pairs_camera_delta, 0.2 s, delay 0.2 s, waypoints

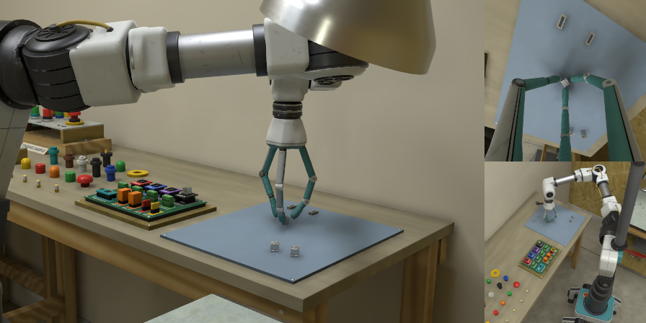R 88 109 1335, -1 98 22, 70 17 -70, 26, tips 0 -20 200, 17 10 199, -17 10 199. Base. Camera 418, 2 -98 -22

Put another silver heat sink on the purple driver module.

position x=+0 y=+7 z=+2 rotation rx=+0.1 ry=-0.5 rz=-0.2 grip=+1 thumb thumb_x=+0 thumb_y=+0 thumb_z=+0 index index_x=+0 index_y=+0 index_z=+0 middle middle_x=+0 middle_y=+0 middle_z=+0 | base forward=+0 left=+0 turn_left=+0.0
